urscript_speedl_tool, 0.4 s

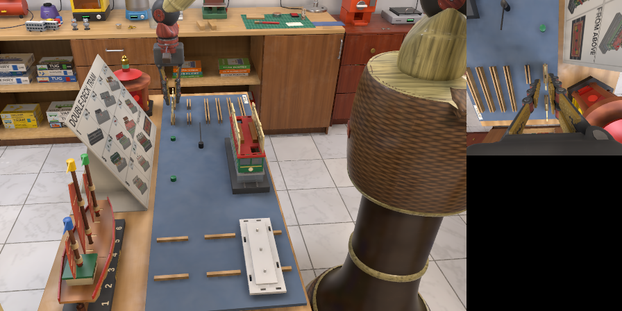R -196 612 1259, 0 100 0, -99 0 -10, 18. Base. Camera 711, 1 56 83, 100 -1 0

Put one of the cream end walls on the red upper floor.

speedl(in_tool([0.002, 0.004, 0.001, 0.00, 0.00, 0.00]), a=5)
rq_move(220)
set_base([0.000, 0.000, 0.000])
